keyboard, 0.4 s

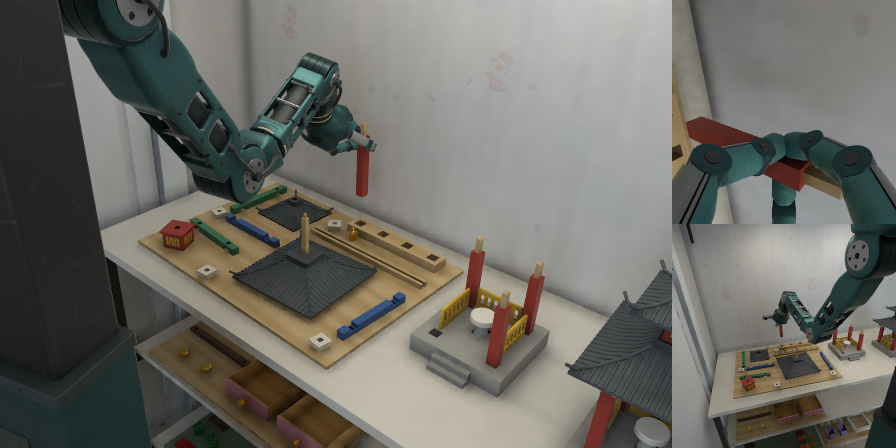R 56 514 1241, 57 56 60, 69 -72 1, 9, tips 0 -6 152, 6 3 153, -23 13 151. Base. Camera 732, 1 50 87, 100 -2 0

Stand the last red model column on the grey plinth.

> r35 x2
